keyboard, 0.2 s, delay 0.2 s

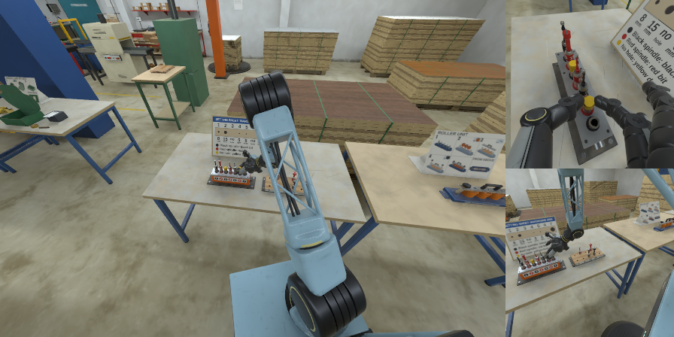R -78 762 767, -63 65 42, 52 -5 85, 14, tips 0 -21 175, 30 94 176, 0 16 177, -30 95 176. Camera 907, 0 71 71, 100 0 0

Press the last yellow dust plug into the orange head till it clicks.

> f8 s1 x14
